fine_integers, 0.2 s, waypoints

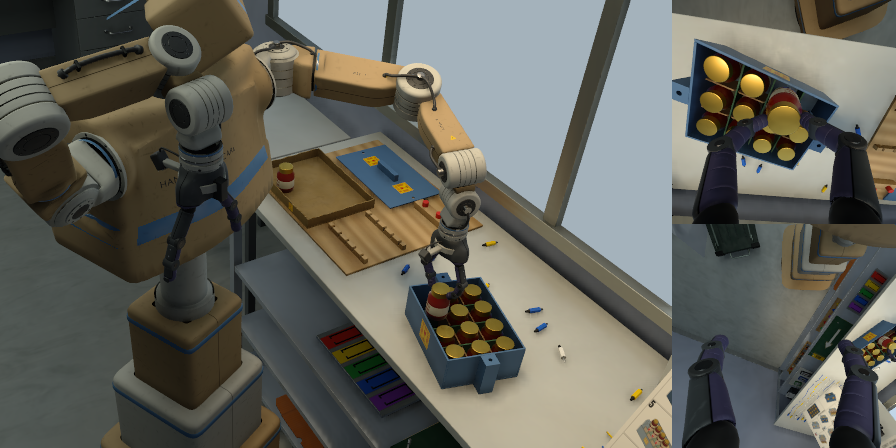R 266 -222 510, 0 0 -100, 0 100 0, 126, tips 0 -74 146, 0 74 147. L 456 313 155, 0 0 -100, -96 26 0, 34, tips 0 25 146, 0 -25 146. Base. Camera 868 -888 1222, -40 70 -59, 84 54 7
26623,-22197,51025,-28,-31390,-3,12610,0,-7439,14612,0,7364,14674,45551,31312,15530,-19063,24953,24,3356,0,2540,14574,0,-2475,14635,0,0,0

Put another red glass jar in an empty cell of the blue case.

26638,-22192,51028,-26,-31399,-3,12610,0,-7436,14613,0,7360,14675,45526,31335,12389,-19049,24951,-48,1861,0,919,14069,0,-43,13808,-11,10,1
